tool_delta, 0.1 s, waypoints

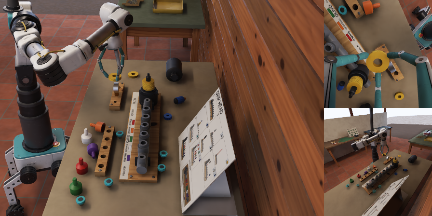R -197 828 1462, -1 100 0, -46 -1 89, 52, tips 0 -32 199, 26 15 199, -30 17 199. Base. Camera 1024, 1 56 83, 100 -2 0

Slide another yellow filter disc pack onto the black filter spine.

R454497492500499502486t500516496i480489494m521486494 B500500500
